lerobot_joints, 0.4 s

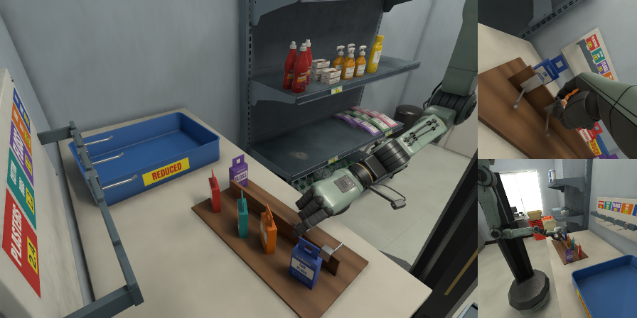R joints -71 -17 106 -34 -29 14, 293 417 54, 49 25 -83, 24 88 41, 0, tips 24 67 140, 28 98 151, 7 43 92, -13 40 81. Torso joints 784. Camera 178 892 552, 45 -70 -54, -84 -54 -1
{"j1.pos": -70.5, "j2.pos": -16.9, "j3.pos": 105.6, "j4.pos": -33.8, "j5.pos": -28.7, "j6.pos": 13.6, "grip.pos": 0, "thumb_x.pos": 23.7, "thumb_y.pos": 66.9, "thumb_z.pos": 140.4, "index_x.pos": 28.0, "index_y.pos": 97.7, "index_z.pos": 150.7, "middle_x.pos": 6.7, "middle_y.pos": 42.9, "middle_z.pos": 92.0, "ring_x.pos": -12.8, "ring_y.pos": 39.8, "ring_z.pos": 81.3, "t1.pos": 783.9}

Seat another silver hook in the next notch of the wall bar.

{"j1.pos": -69.4, "j2.pos": -14.0, "j3.pos": 116.2, "j4.pos": -22.8, "j5.pos": -40.1, "j6.pos": 0.5, "grip.pos": 0, "thumb_x.pos": 22.7, "thumb_y.pos": 69.1, "thumb_z.pos": 138.2, "index_x.pos": 27.7, "index_y.pos": 93.4, "index_z.pos": 150.5, "middle_x.pos": 7.0, "middle_y.pos": 41.9, "middle_z.pos": 91.7, "ring_x.pos": -12.7, "ring_y.pos": 39.8, "ring_z.pos": 81.3, "t1.pos": 783.9}
